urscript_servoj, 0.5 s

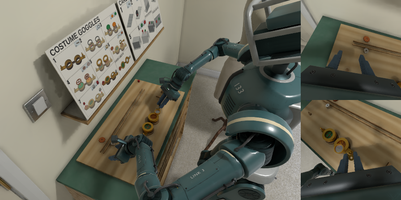R joints 55 53 -81 116 51 -48 -160, 446 -115 84, 39 44 -81, 75 -66 0, 17. L joints 76 54 -108 109 23 -53 -92, 531 242 81, 68 1 -73, 2 -100 1, 52. Torso joints 443. Base. Camera 196 625 911, 27 -65 -71, -92 -39 0
servoj([0.9534, 0.9180, -1.4101, 2.0264, 0.8843, -0.8384, -2.7938]) # right
rq_move(216) # right
servoj([1.3246, 0.9372, -1.8841, 1.9039, 0.3995, -0.9324, -1.6037]) # left
rq_move(134) # left
set_torso([0.443])
set_base([0.000, 0.000, 0.0000])

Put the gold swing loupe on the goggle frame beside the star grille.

servoj([0.9582, 0.9029, -1.4098, 2.0136, 0.8891, -0.8440, -2.7938]) # right
rq_move(230) # right
set_base([0.000, 0.000, 0.0001])
